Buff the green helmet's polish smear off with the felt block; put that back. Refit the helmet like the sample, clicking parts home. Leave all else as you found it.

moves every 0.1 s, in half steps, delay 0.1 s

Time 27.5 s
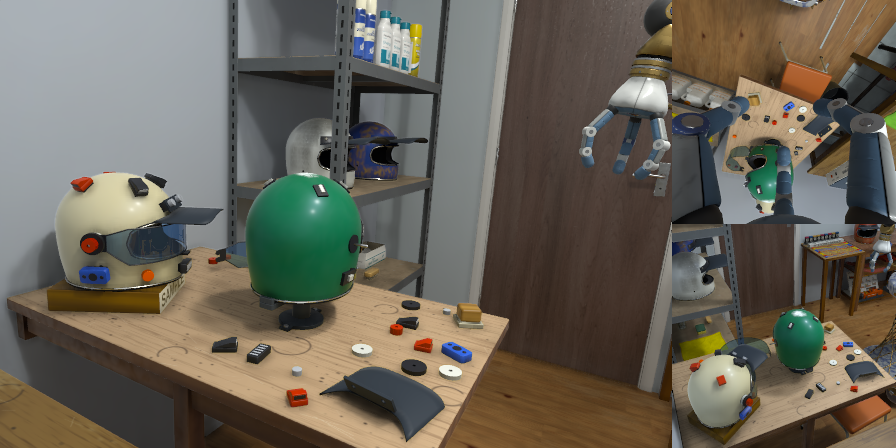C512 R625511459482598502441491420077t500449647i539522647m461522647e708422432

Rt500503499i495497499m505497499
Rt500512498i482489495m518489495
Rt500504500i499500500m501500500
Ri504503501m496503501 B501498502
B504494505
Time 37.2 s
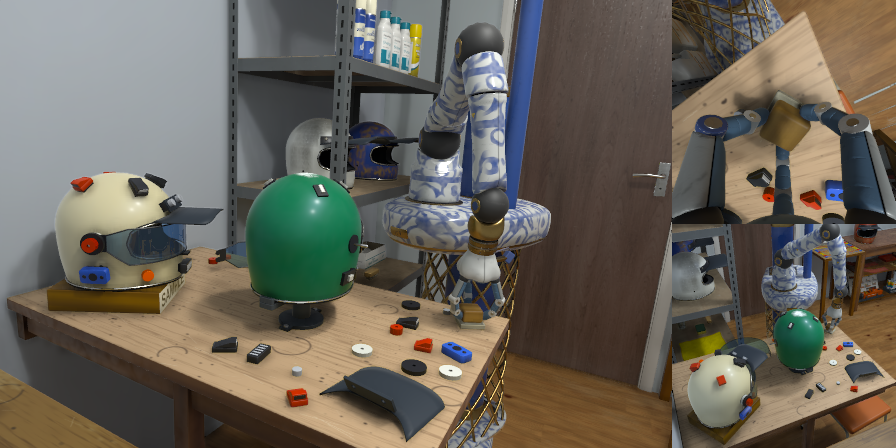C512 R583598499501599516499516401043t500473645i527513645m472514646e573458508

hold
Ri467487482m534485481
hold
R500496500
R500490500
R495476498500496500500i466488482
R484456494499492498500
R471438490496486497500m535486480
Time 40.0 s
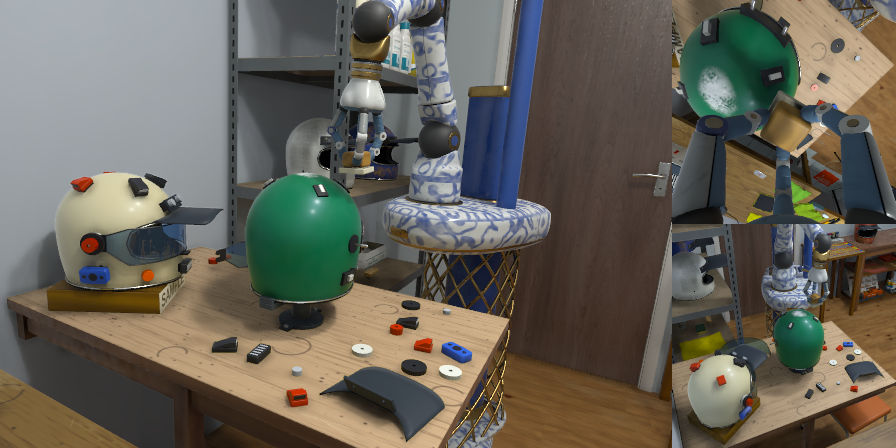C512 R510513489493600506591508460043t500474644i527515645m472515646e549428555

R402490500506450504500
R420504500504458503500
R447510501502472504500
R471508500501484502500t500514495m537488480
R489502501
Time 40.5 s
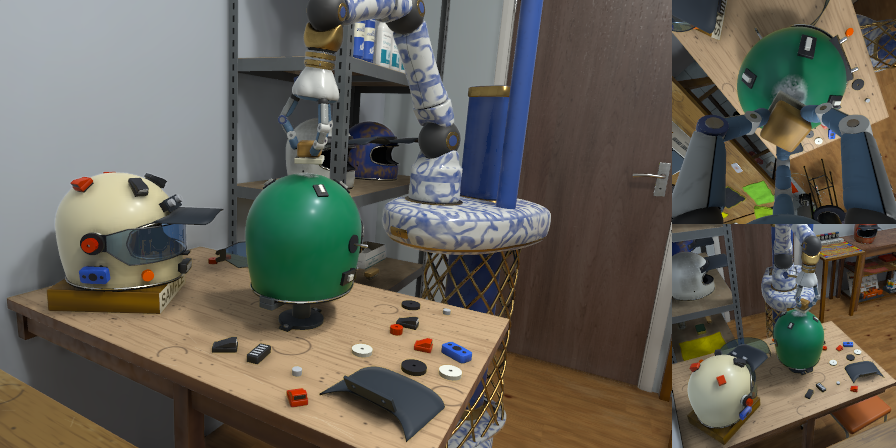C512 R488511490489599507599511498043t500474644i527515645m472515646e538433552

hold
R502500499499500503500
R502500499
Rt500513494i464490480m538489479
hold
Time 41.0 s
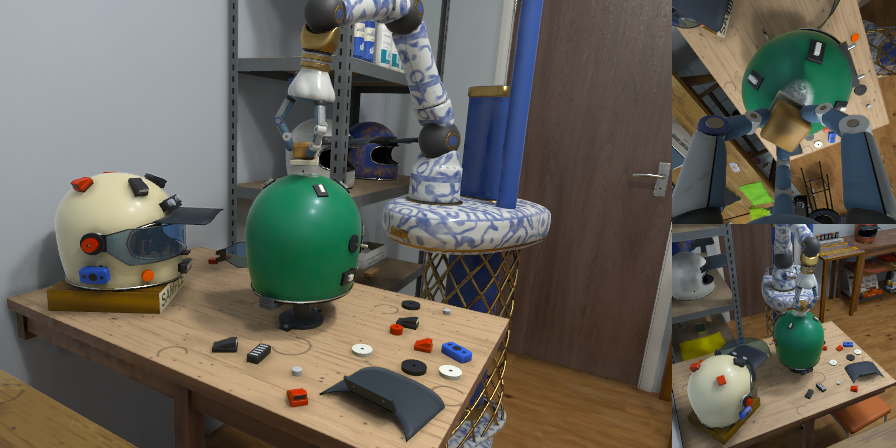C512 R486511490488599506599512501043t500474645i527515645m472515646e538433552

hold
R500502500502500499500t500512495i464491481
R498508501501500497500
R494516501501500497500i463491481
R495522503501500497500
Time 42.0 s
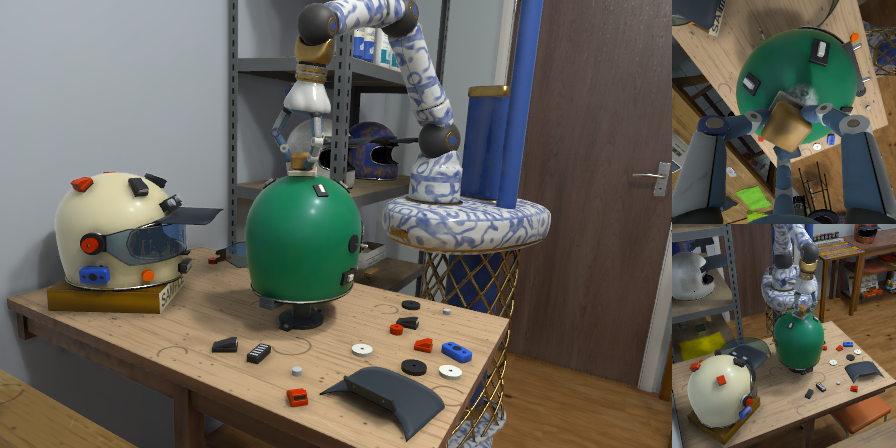C512 R485517490491599507600509501043t500474645i527515645m472516646e535435551

Ri463492481
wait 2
R507506501502500504500
R521506499502498514500t500509497
R534506502501498520500m538490479
R534506511495500518500
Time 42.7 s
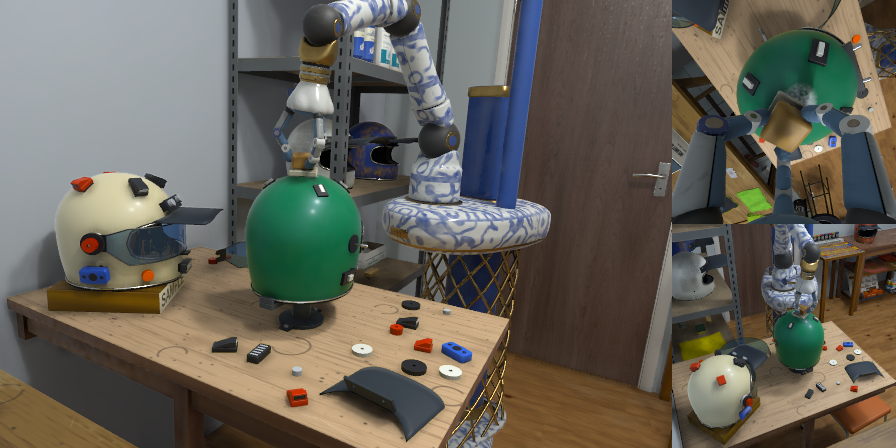C512 R487517490486599508599514501043t500474645i527515645m472515645e537434551

R525506524490500511500
R514506533485500505500
R502506537482500500500
R488506535482500491500m538491480
R475508527486500485500
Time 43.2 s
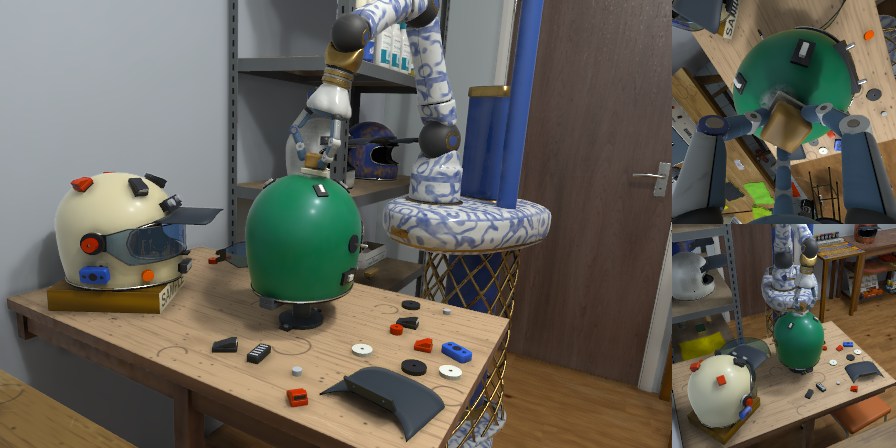C512 R492517495477597497597523499043t500474645i527515645m472516645e549427560

R466508516491498480500m539491480
R463508502499498479500t500508497
R464510489506498480500
R474510477511500486500
R485508467516500492500
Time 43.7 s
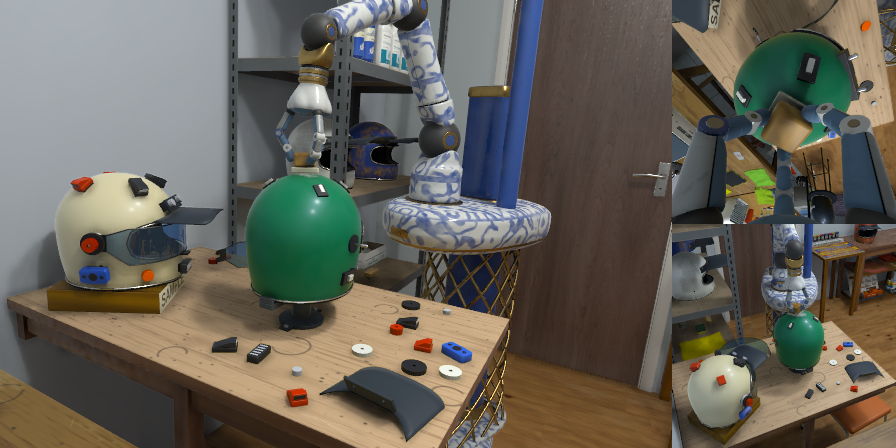C512 R485517498493599492600507500043t500475645i527516645m472516645e540430560

R498508463519500502500
R512508465519500511500
R526508475514498515500
R533508482509498520500
R536508496503498521500
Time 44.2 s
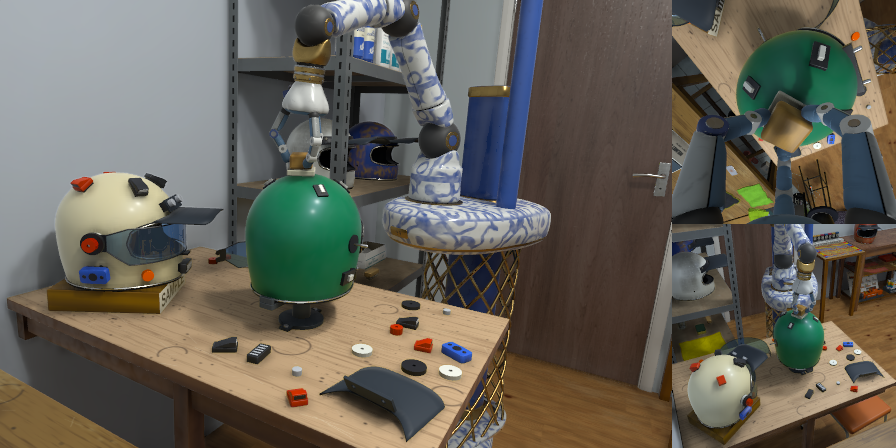C512 R485517491490599507600510501043t500475645i527515645m472516645e536435551

R534508511495500518500
R526508523488500512500
R515508533484500508500
R502508537482500500500
R486506536484500490500
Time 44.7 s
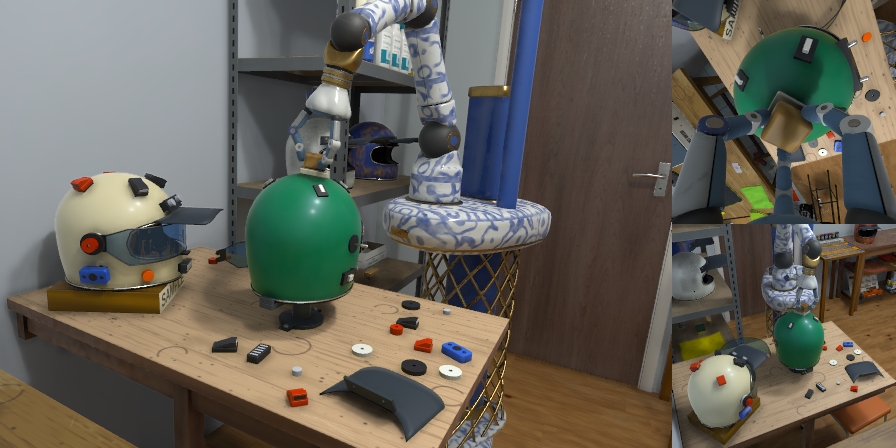C512 R492517493476597501597524500043t500475645i527515645m472516645e547428557

R474508528486500485500
R466508516491498480500
R464510504499498479500
R464510489506498480500
R471510476511500486500
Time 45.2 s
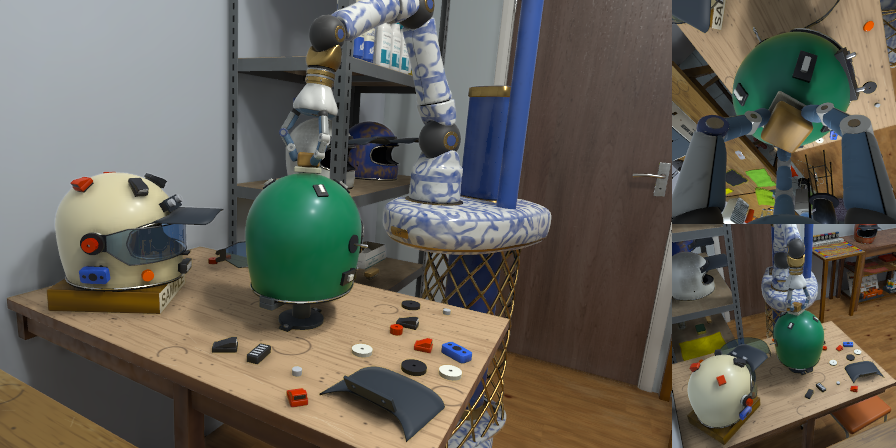C512 R487517498490599491599510499043t500475644i527515645m472516645e544429561

R483510468517500494500
R499508465519500502500
R511508464518500509500i462492481
R518508472514500511500
hold
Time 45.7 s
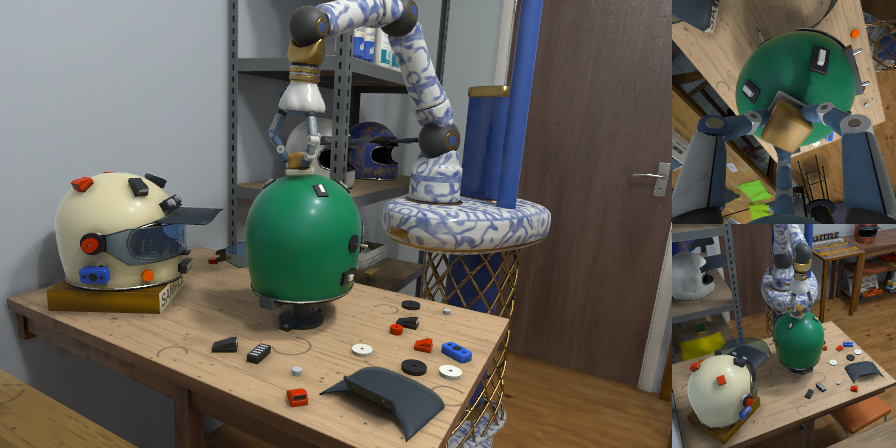C512 R484517492494600504600506500043t500475645i528515645m473516645e535435552

hold
hold
R499498498
R501492497
R505478497m538491480
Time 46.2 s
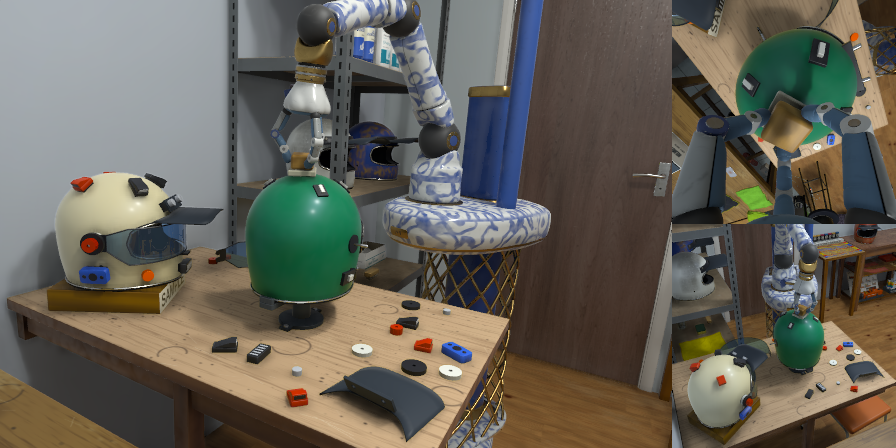C512 R485517490491599507600508500043t500475645i528515645m473516645e536435550

R515462499
R537458503
R554464506
R551476505
R537486504
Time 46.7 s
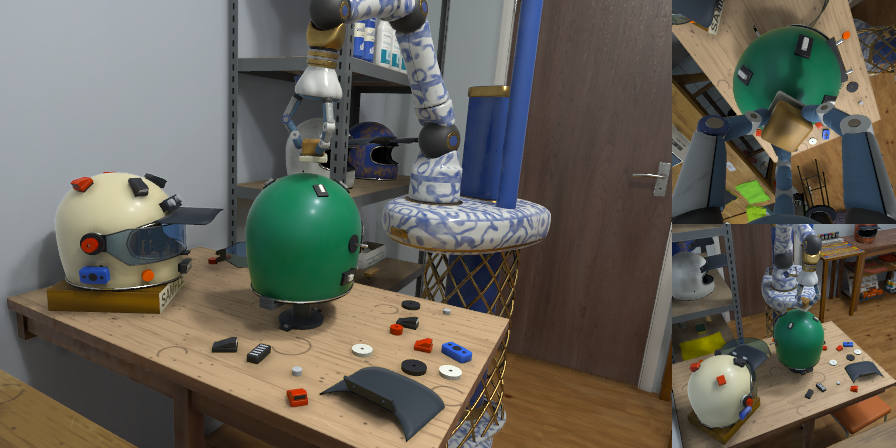C512 R492509490491599507600509501043t500475645i528515645m473516645e541432553

R519496502
hold
hold
hold
hold
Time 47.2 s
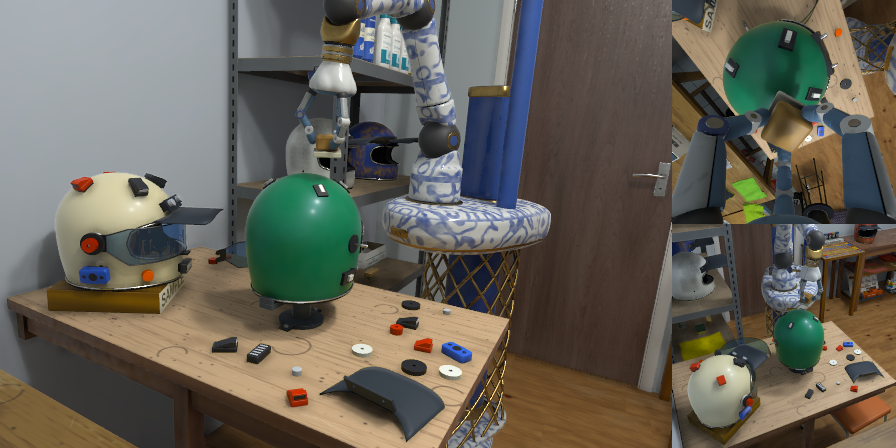C512 R497507491491599507600509501043t500475645i528515645m473516645e545430554

R513502500500506500500
R531506501500516500500i462492480
R558518501499530498500
R579532502497540499500
R591546505499544498500
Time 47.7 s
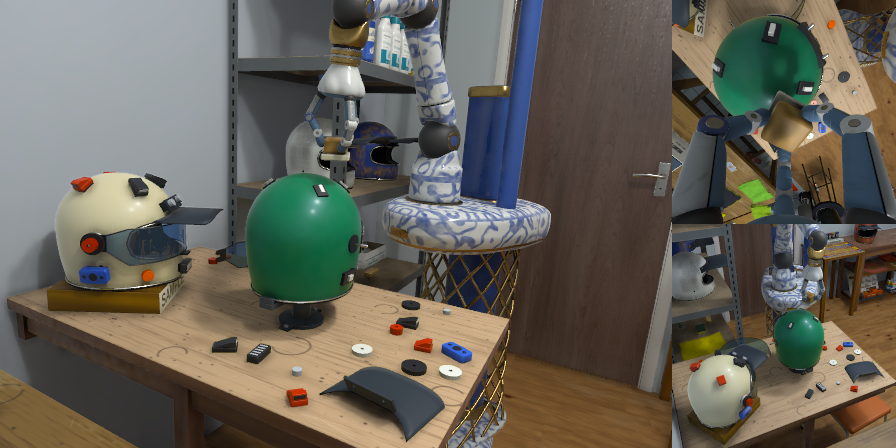C512 R504509491493599508599508489043t500475645i528515645m473516645e547429555

R592558507500544500500
R584568509500542500500
R582572510500540500500
R578574510502538499500
R576578510502538499500
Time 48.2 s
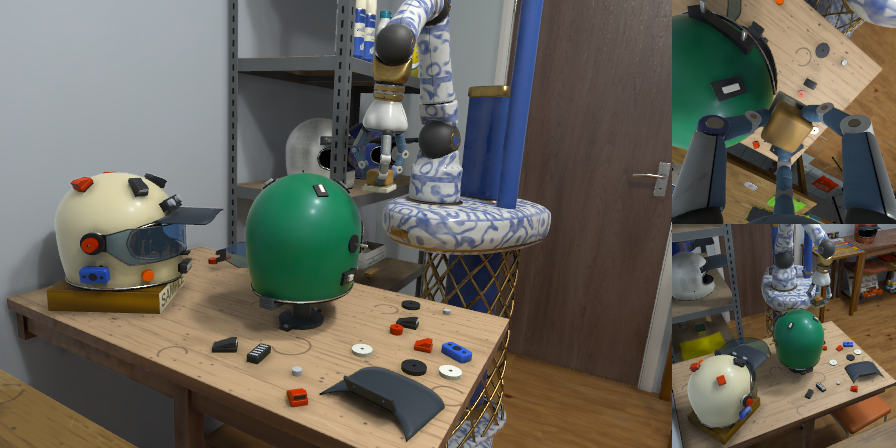C512 R527525493496599510587508452043t500475645i528515645m473516645e555427555

R573580509500538500500
R572582512501536502500
R570582513504536503500
R570584511504536503500
R570584511502538504500
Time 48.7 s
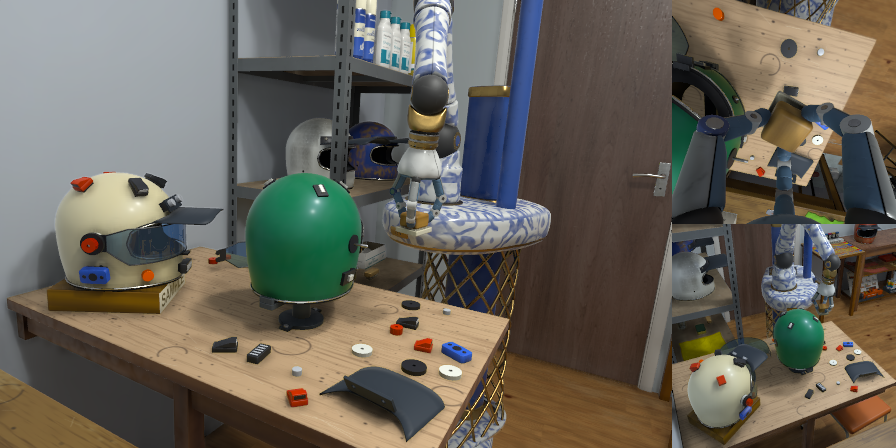C512 R547547495498599513566511425043t500475645i528515645m473516645e555430546

R570586511502538504500
R568586512502538504500
R565584511503540505500
R567584510503542505500
R567584510503544505500
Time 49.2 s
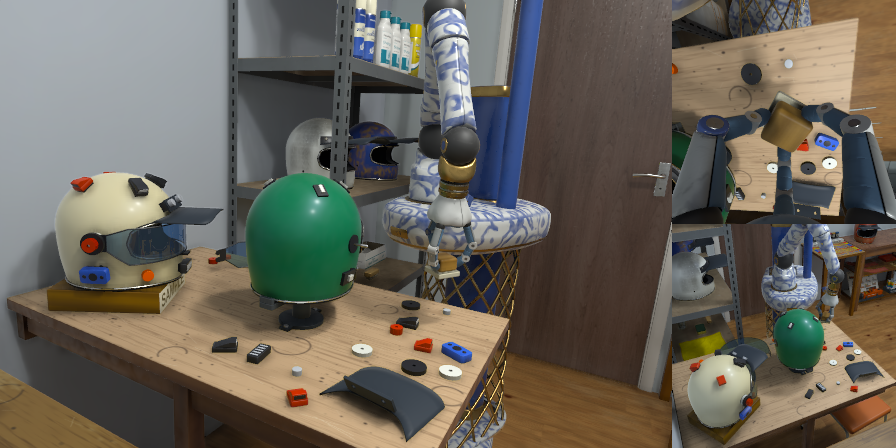C512 R565571498499599516535515408043t500475645i528515645m473516645e559439528

R564580509503544507500
R557574508503540507500
R540562505503530505500
R521550503501518502500
R507534501
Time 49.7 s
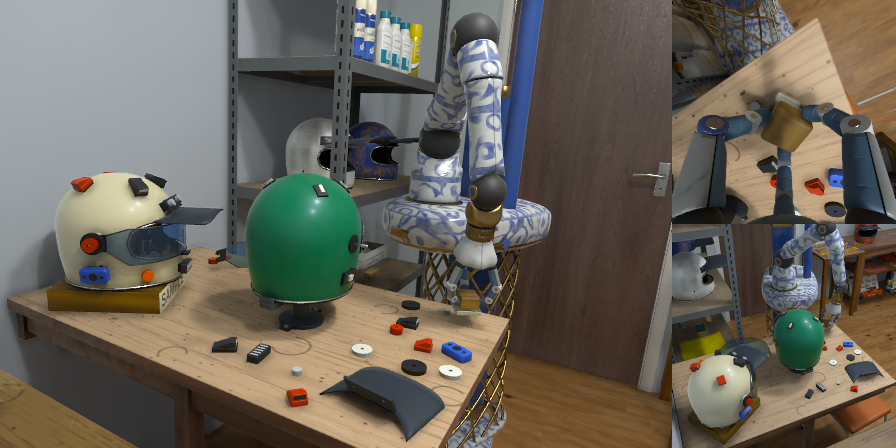C512 R581592501500598520499520402043t500475645i528515645m473516645e572453511

R500524500498502501500t500507498
R500514500
hold
R500502500
hold
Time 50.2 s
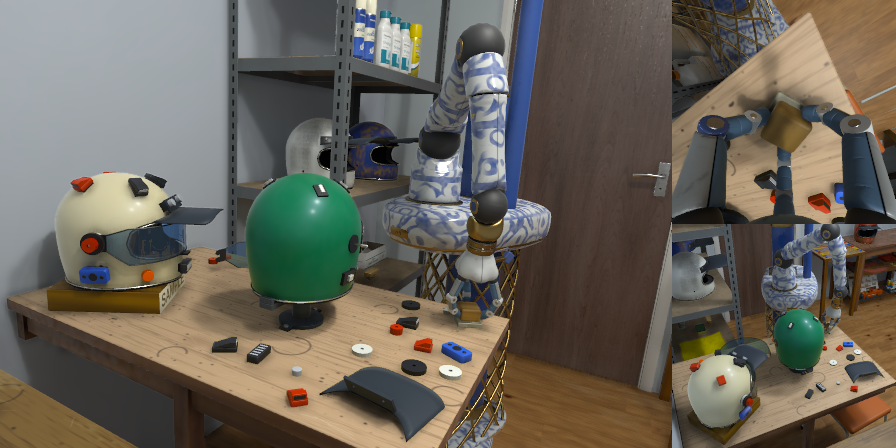C512 R582598501500598519495519402043t500474645i527515645m472516645e573458508

hold
R502502499502500499500t500506498i471490486m530489486
R502504499t500502499i489497497m511497497
Rt500500499i500501500m500501500
Rt500500499i501502500m500502500
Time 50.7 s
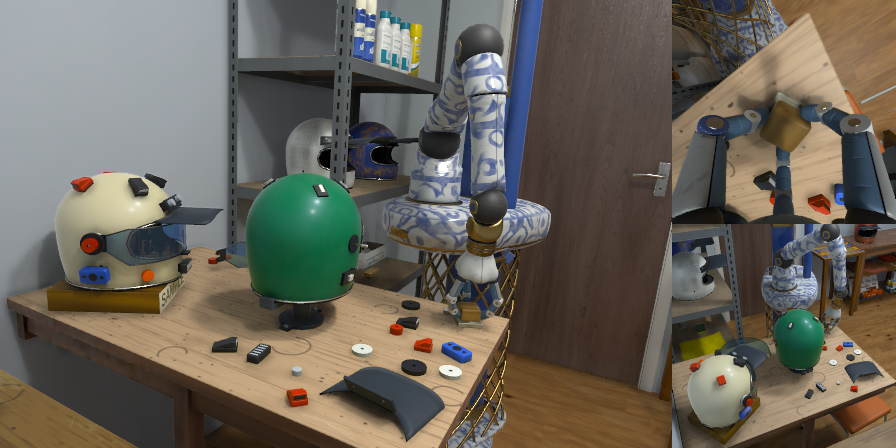C512 R582598500501598520495520402044t500472646i528513645m472514645e573458508

Rt500499499i501502500m499503500
Rt500498500i501502500m499502500
R500498500t500493501i504504501m496504501
R500494500t500488501i508507501m491506501
R500488500m493505501
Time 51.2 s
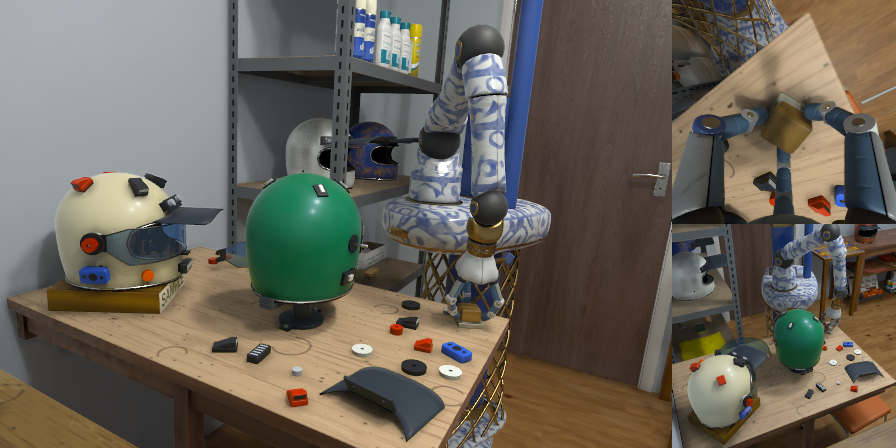C512 R582598501501598520495520402052t500469645i531516645m469518645e573459507

R500480500t500493501i503502501m497502501
R500474500m501499500
R500470500
R500470500m501499500
R500474500
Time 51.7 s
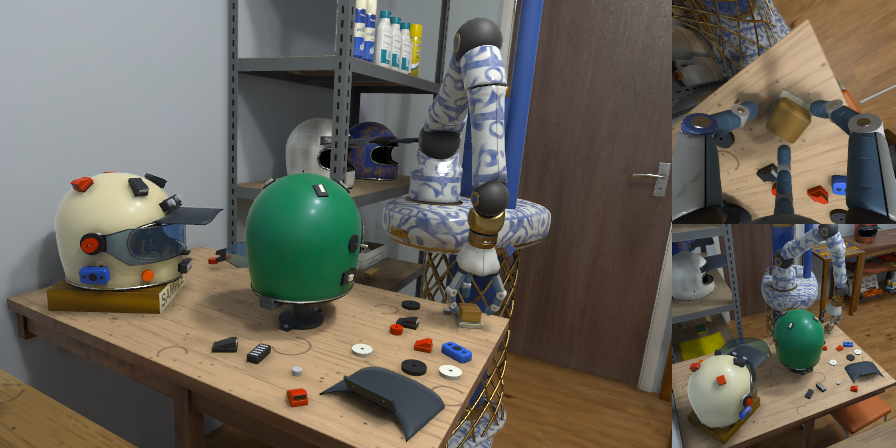C512 R582593500501598520495520402068t500458647i537521647m464521646e572454511

R500486500
hold
hold
hold
hold
R495488494500502500500t500505500i495498500m504498500
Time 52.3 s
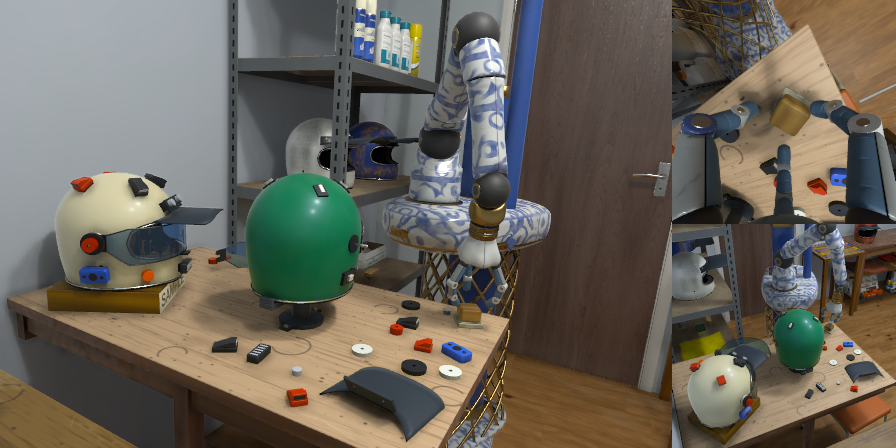C512 R583589500501598520495520402068t500458647i536521647m464521647e572451513

R489472485499506503500
R478448473497512504500t500505500i495497500m504498500
R469428462495518504500t500506500i496497500m504497500
R458416458494522507500t500506500i495497500m504497500
R453412458494524507500t500506500i495497500m504497500
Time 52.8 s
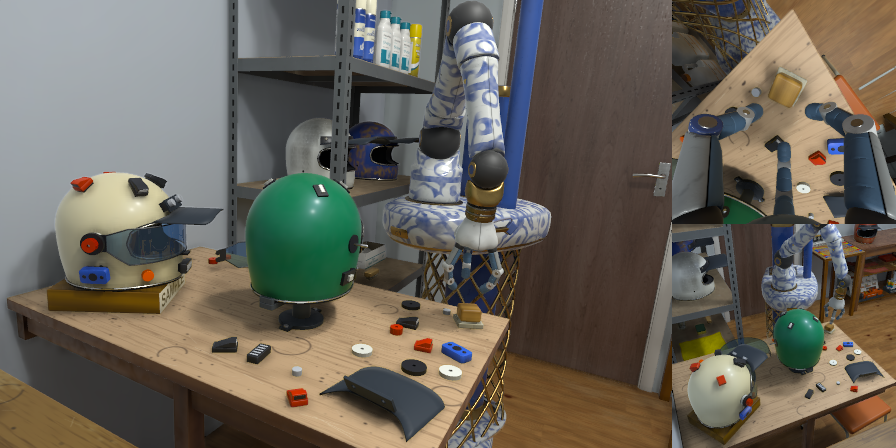C512 R577577494500598517484517403054t500466647i530517647m469518647e569445519

R452410461493524508500t500506500i495497500m504498500
R450410464492526506500t500506500i495497500m504498500
R447410468492528506500t500506500i495497500m504498500
R442412472492528506500t500506500i495497500m504498500
R439414478492528506500t500506500i495497500m504498500
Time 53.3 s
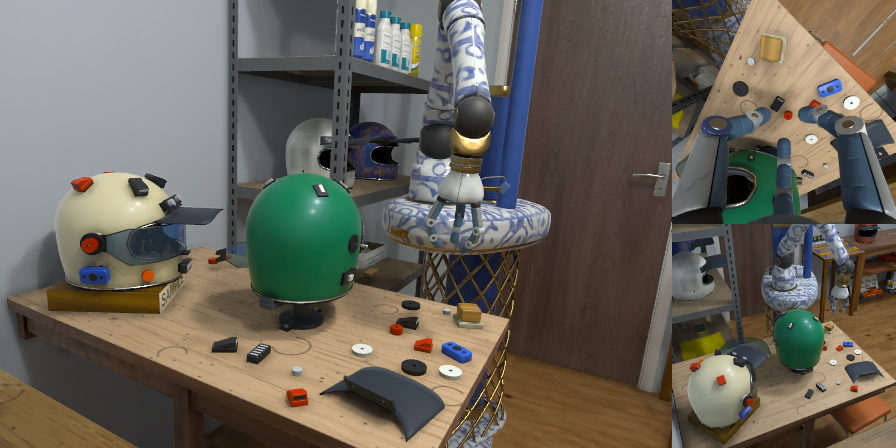C512 R563553484498599510461509408038t500475647i523513647m475515647e567434534

R434414483490530507500t500506500i495497500m504498500
R430416489490532507500t500506500i495497500m504498500
R428418497490532507500t500506500i495497500m504498500
R422422504488532508500t500506500i495497500m504497500
R419428512487532506500t500506500i495497500m504497500
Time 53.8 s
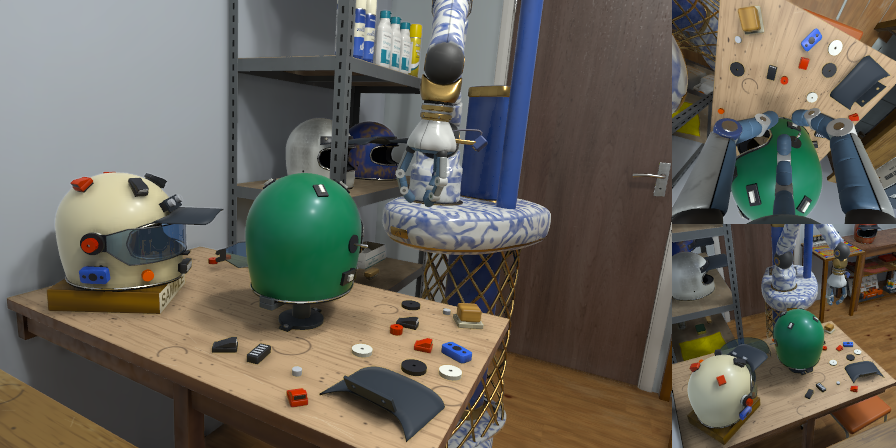C512 R545530481494600502436498423022t500484647i516509647m480512647e565428547

R418434519486534507500t500505500i495497500m504497500
R417438526485534505500i495497500m505498500
R413444535485534505500m505498500
R411452540485534505500m505498500
R410460547485534505500m505497500
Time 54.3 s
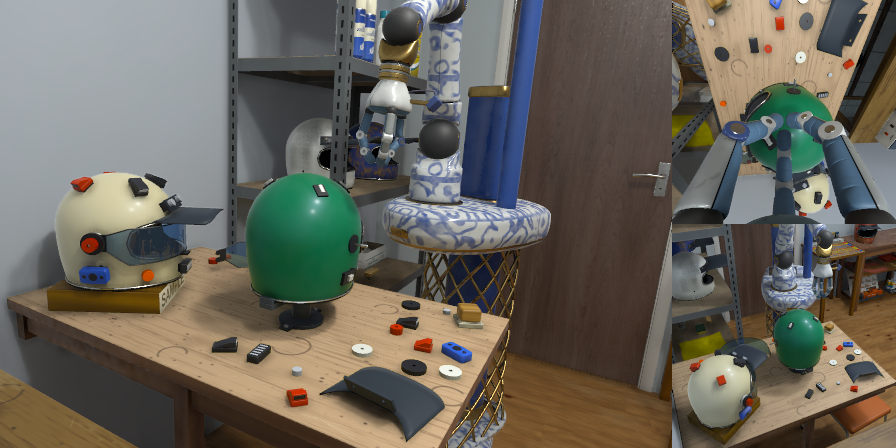C512 R522513487489599490416485447008t500490647i509505647m487508647e565424560

R410468554484532503500m505497500
R410476558482530504500
R411482560482530504500
R413490564484530503500
R414496565484528503500
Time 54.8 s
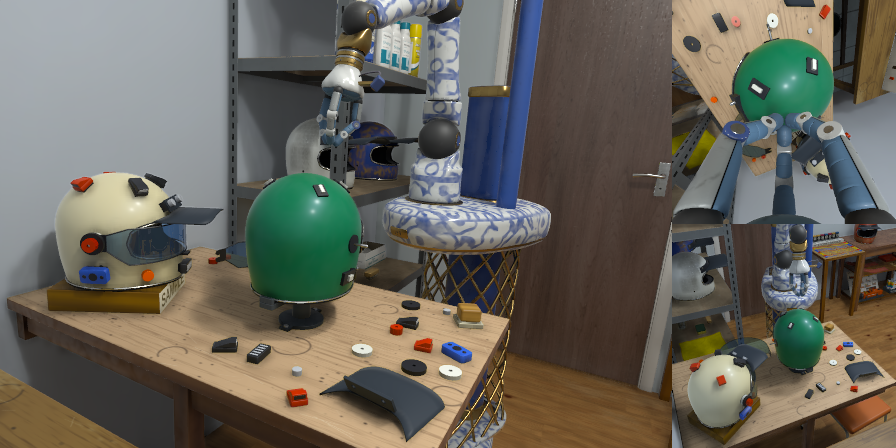C512 R498506502482596479405477477004t500490647i509505647m492505647e565423569

R415502567482528504500
R414506570482528504500
R416514571482526504500
R417518568481524502500
R420524569481524502500
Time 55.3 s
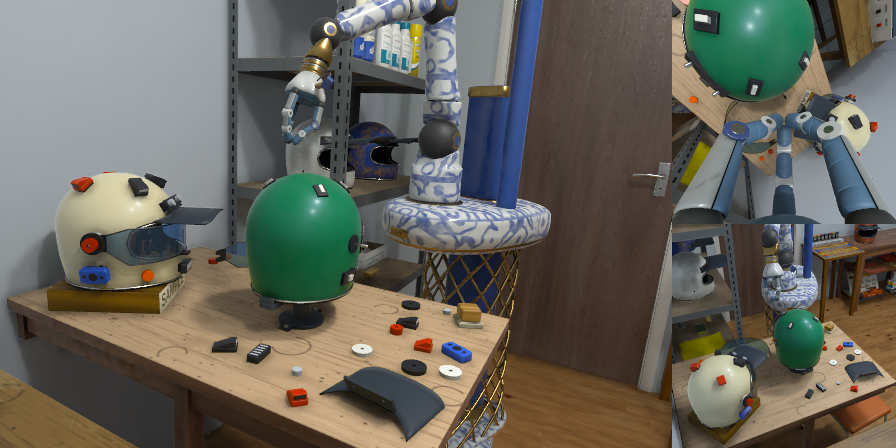C512 R474508520473591469404473505004t500490647i509505647m492505647e562423571

R420528569482524504500
R422534568482522504500
R421538566479522503500
R422544564479520503500e431522482
R423548561480520505500e424528485
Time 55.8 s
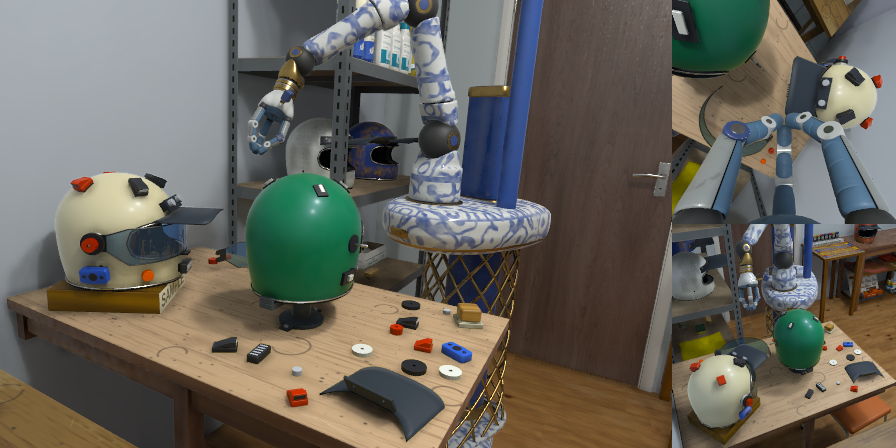C512 R453516538464584459408475530004t500490647i509505647m492505647e549426566

R425552556480520505500
R424558554478520504500
R426562549476518505500
R428566545477516507500
R429570541477514507500
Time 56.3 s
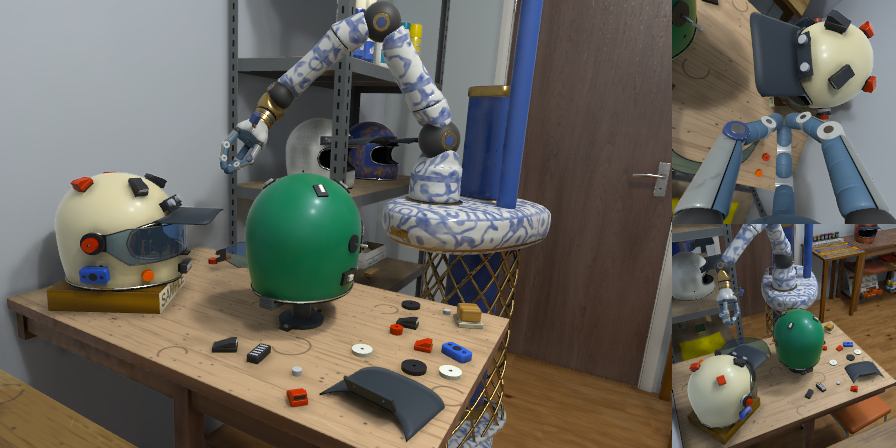C512 R432531553454574451415480549003t500490647i509505647m492505647e527436566

R429576532477514507500
R432580524477514507500
R434584516477512507500
R436588506475512508500
R439590498475510508500e436604524
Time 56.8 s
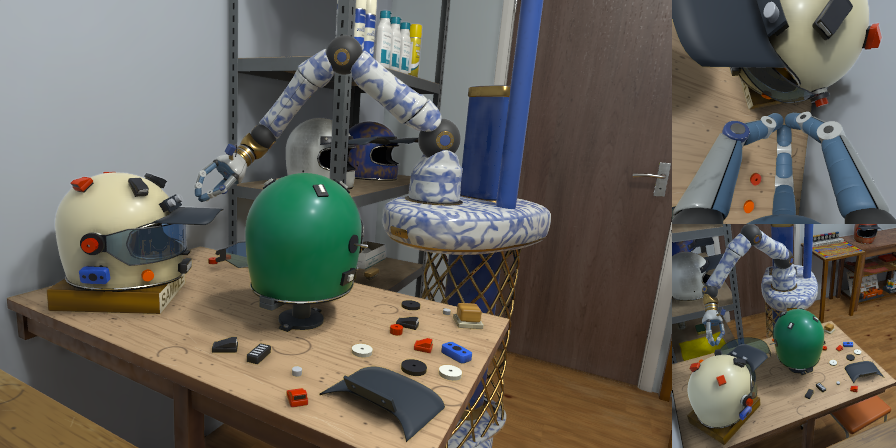C512 R413552560444560443423488563003t500490647i509505647m492505647e504456574

R443592487475508508500
R448588480477508509500
R470556483486506507500
R490518489495502503500
hold
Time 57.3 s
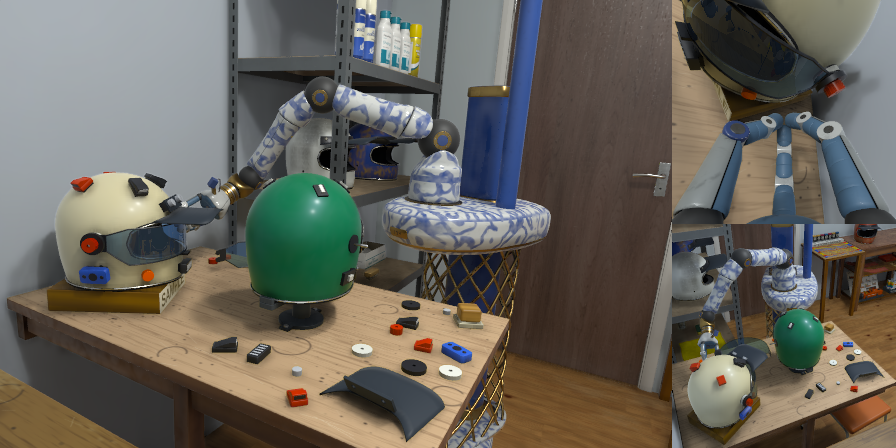C512 R400571559437546437428495569003t500490647i509505647m492505647e491481580

hold
hold
hold
R501498497
R500498496
hold
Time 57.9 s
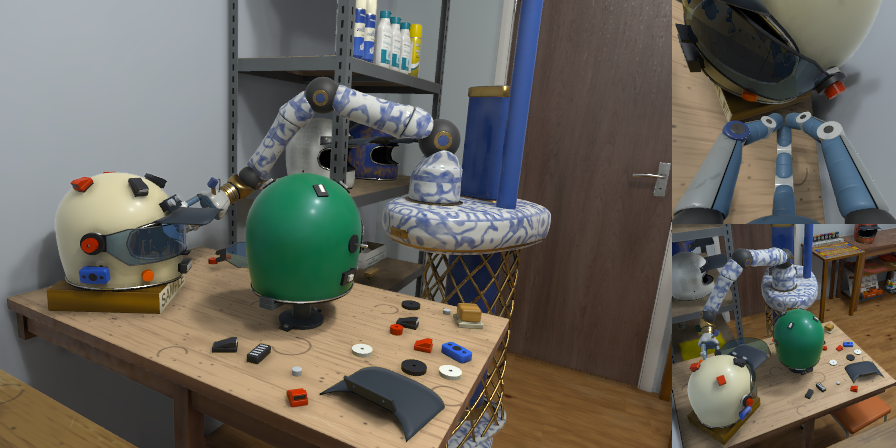C512 R400571558437546437428495569003t500490647i509505647m492505647e491482580

hold
hold
R482536486493502503500
R467568473485504505500
R468566475485504505500
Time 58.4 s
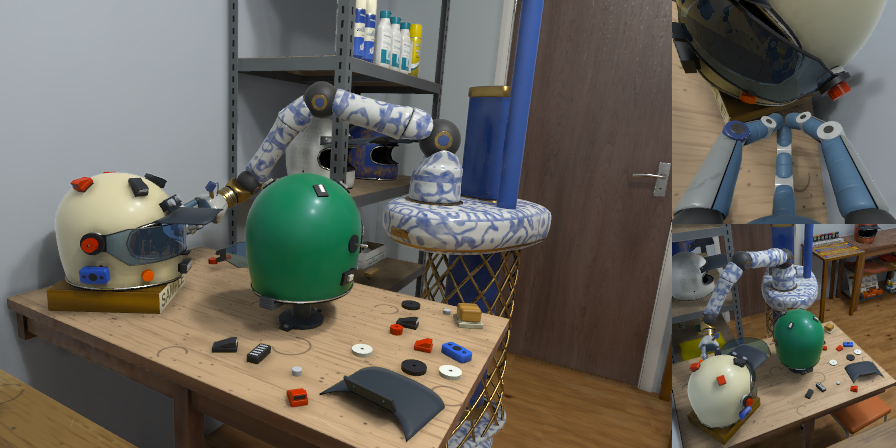C512 R398575556436543436428497570003t500490647i509505647m492505647e490485580

R482540484489502505500
R494518492
hold
hold
hold
hold
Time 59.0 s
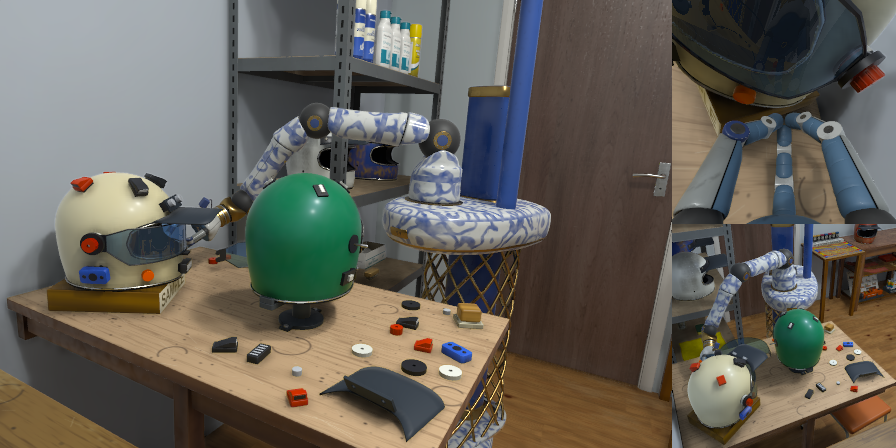C512 R394583553434537434429500571003t500490647i509505647m492505647e488498582

hold
hold
R500500500
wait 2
R496502495
R491506491
R482508482
R477510475
R480508476
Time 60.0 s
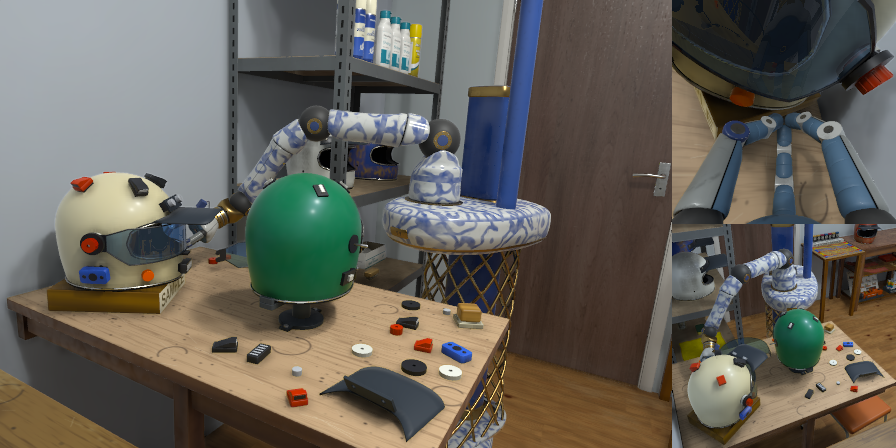C512 R392584551434537434429500571003t500490647i509505647m492505647e488501581

R486506485
hold
hold
hold
hold
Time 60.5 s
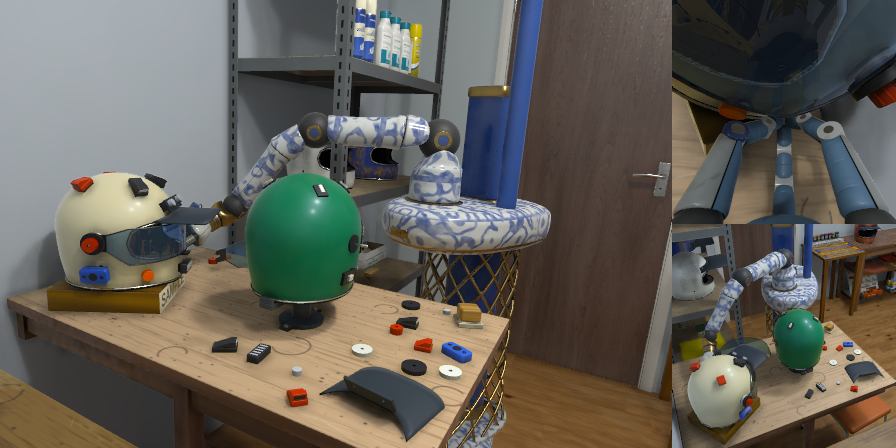C512 R389585547434537434429500571003t500490647i509505647m492505647e487505579

R499500498
R496500495499500498500
R495500494
R492498493
R494498492
R493498490
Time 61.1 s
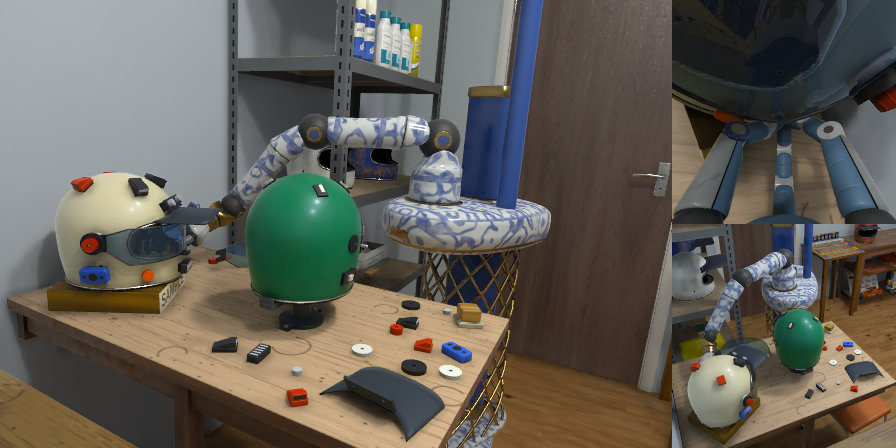C512 R388585546435538434429500571002t500492646i509505647m492505647e487506579

R491498486
R490498485t500497501
R490498485
R490498485t500496502
R490498485t500495503
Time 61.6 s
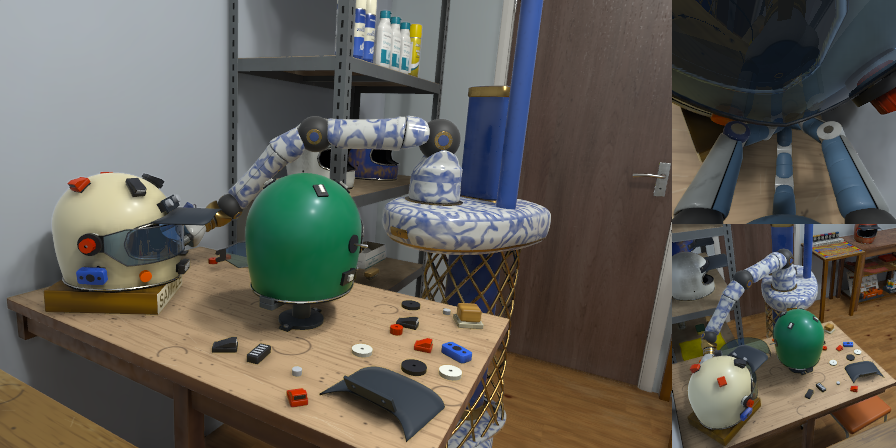C512 R386585544435538435429501571002t500493645i509505647m492505647e487507578

R490498485
R490498485t500494503
R490498485t500493503
R491498486
R492498488t500493503
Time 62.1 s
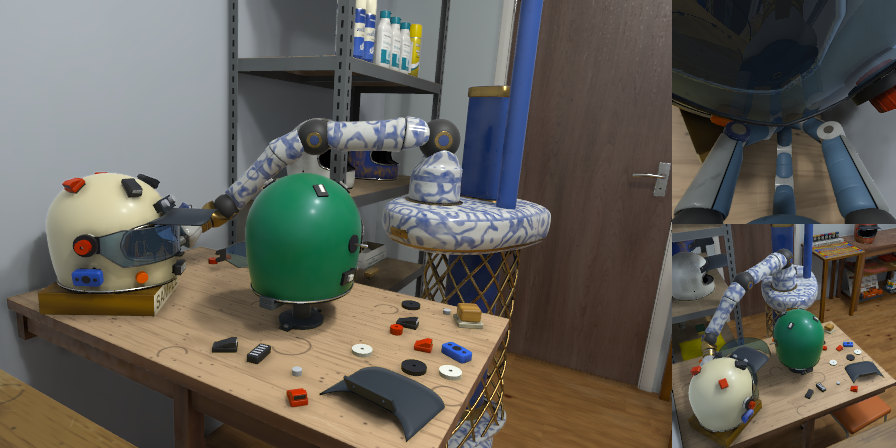C512 R384585542435538435429501571002t500492646i509505647m492505647e487509577

R495498489t500494503
hold
R497498495
Rt500495502
hold
